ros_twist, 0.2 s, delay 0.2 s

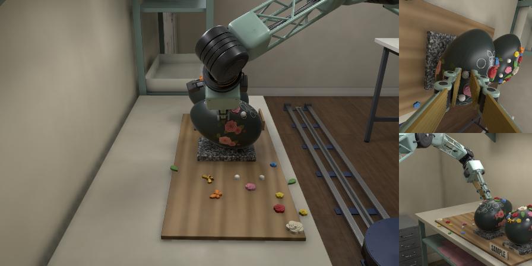R 933 275 1056, -4 -75 -66, 2 -67 75, 20. Base. Camera 965 1257 1446, 4 -90 -43, -100 -4 -1

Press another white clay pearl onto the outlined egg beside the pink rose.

twist: {linear: {x: 0.001, y: -0.011, z: -0.007}, angular: {x: 0.00, y: 0.00, z: 0.00}}
gripper: {position: 0.020}
cmd_vel: {linear: {x: 0.000, y: 0.000}, angular: {z: 0.00}}
